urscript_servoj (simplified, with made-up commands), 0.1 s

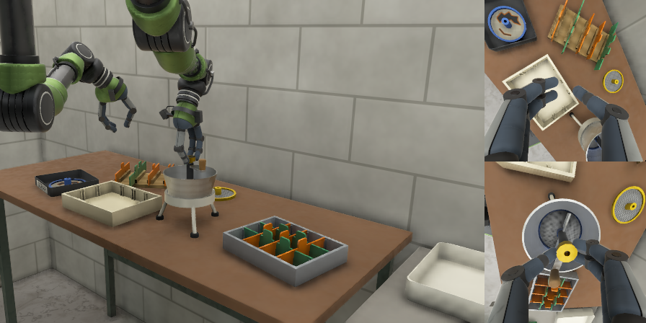R joints -48 51 27 10 -110 19, 481 238 196, 12 6 -99, 86 50 13, 20, tips 0 -19 144, 12 20 146, -12 18 146. L joints 54 -10 121 44 -78 103, 390 505 252, 29 25 -92, 92 -36 18, 22, tips 0 20 145, 12 -19 147, -12 -19 147. Torso joints 834. Base. Camera -125 -812 497, 58 77 -25, 80 -59 3
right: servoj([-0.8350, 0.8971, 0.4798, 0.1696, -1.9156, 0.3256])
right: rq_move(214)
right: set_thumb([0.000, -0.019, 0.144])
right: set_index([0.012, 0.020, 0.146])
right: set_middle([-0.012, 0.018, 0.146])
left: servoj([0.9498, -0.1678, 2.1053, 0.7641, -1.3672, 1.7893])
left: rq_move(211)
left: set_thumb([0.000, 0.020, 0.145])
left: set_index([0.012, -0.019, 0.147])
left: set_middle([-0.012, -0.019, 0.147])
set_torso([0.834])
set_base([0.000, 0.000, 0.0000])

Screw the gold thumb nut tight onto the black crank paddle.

right: servoj([-0.8044, 0.8039, 0.6581, 0.4478, -1.8188, 0.9126])
right: rq_move(244)
right: set_thumb([0.000, 0.004, 0.133])
right: set_index([0.012, -0.001, 0.138])
right: set_middle([-0.012, -0.002, 0.138])
left: servoj([0.9514, -0.1674, 2.1049, 0.7652, -1.3681, 1.7883])
left: rq_move(210)
set_base([0.000, 0.000, 0.0003])
